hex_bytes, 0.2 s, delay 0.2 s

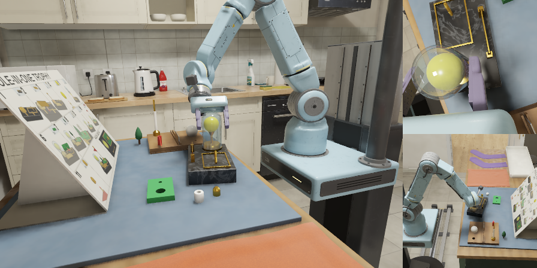R -7 164 679, 1 67 -74, -100 0 -2, 64. Base. Camera 279, -1 27 96, 100 4 0

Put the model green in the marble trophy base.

80D81071A80A8007F81AD800800800
